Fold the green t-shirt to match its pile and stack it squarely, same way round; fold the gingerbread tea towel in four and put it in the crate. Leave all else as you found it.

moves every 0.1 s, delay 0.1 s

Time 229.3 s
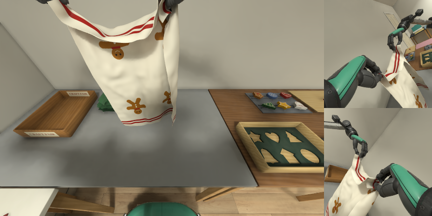C545 R507500323450580533433440544000t516543621i521559625m504558624r487554622l472556609e615518267 L452500322550579534435561455000t516454621i520443625m505445624r487448622l472446609e376527240 E500536

R514494503 L514493503501498499500
R510495502 L510495502
R506496502500501500500 L506498501500499500500
L503498501
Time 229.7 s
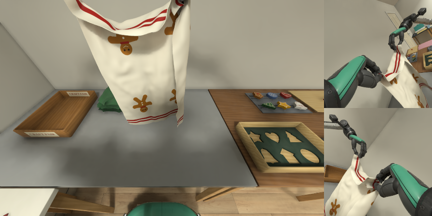C545 R511498324449579534434439544000t516543621i521559625m504558624r487554622l472556609e617519265 L457498323550579536436562454000t516454621i520443625m505445624r487448622l472446609e377525242 E500536

hold
R500500499
hold
hold
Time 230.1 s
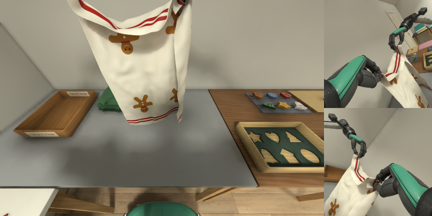C545 R512498324450579535435439545000t516543621i521559625m504558624r487554622l472556609e617519265 L457498324550579536436562454000t516454621i520443625m505445624r487448622l472446609e377524242 E500536

hold
hold
hold
hold
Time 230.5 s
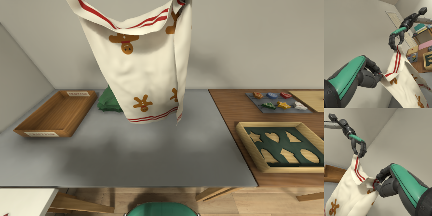C545 R512498324450579535435439545000t516543621i521559625m504558624r487554622l472556609e617519265 L457498324550579536436562454000t516454621i520443625m505445624r487448622l472446609e377524242 E500536

hold
hold
hold
hold
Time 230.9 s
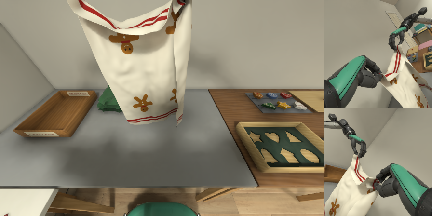C545 R512498324450579535435439545000t516543621i521559625m504558624r487554622l472556609e617519265 L457498324550579536436562454000t516454621i520443625m505445624r487448622l472446609e377524242 E500536

hold
hold
hold
hold
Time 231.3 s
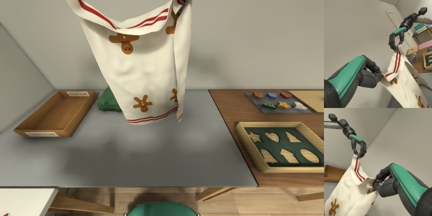C545 R512498324450579535435439545000t516543621i521559625m504558624r487554622l472556609e617519265 L457498324550579536436562454000t516454621i520443625m505445624r487448622l472446609e377524242 E500536

hold
hold
hold
hold
hold
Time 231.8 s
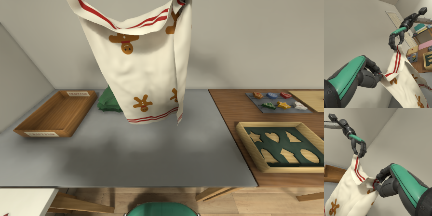C545 R512498324450579535435439545000t516543621i521559625m504558624r487554622l472556609e617519265 L457498324550579536436562454000t516455621i520443625m505445624r487448622l472446609e377524242 E500536

hold
hold
hold
hold
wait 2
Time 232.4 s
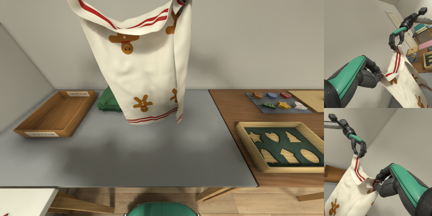C545 R512498324450579535435439545000t516543621i521559625m504558624r487554622l472556609e617519265 L457498324550579536436562454000t516455621i520443625m505445624r487448622l472446609e377524242 E500536

hold
hold
hold
hold
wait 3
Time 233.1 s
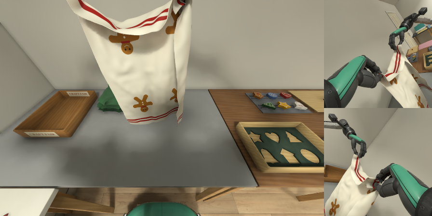C545 R512498324450579535435439545000t516543621i521559625m504558624r487554622l472556609e617519265 L457498324550579536436562454000t516455621i520443625m505445624r487448622l472446609e377524242 E500536

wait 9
R500499500500499501500
R501499500500497500500 L499500500
R501500501500495500500
R501500501500493500500 L499500500500501500500
